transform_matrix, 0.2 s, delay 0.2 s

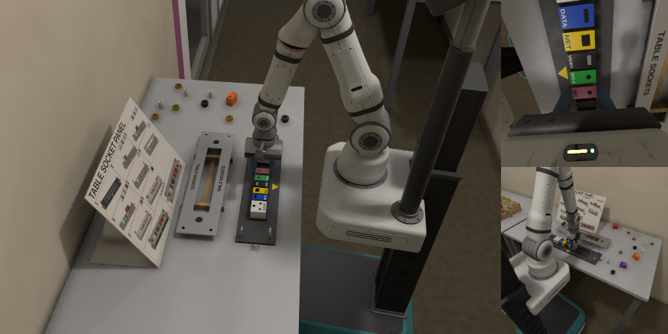R 358 23 45, 0 0 -100, 99 11 0, 44. Base. Camera 179 1176 1145, 14 -72 -68, -98 -20 1
matrix: -0.106 0.994 0.003 0.358 0.994 0.106 -0.001 0.023 -0.001 0.003 -1.000 0.045; gripper: 0.044
base: 0.000 0.000 0.000

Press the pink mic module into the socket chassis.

matrix: -0.106 0.994 0.002 0.358 0.994 0.106 -0.001 0.023 -0.001 0.001 -1.000 0.031; gripper: 0.034
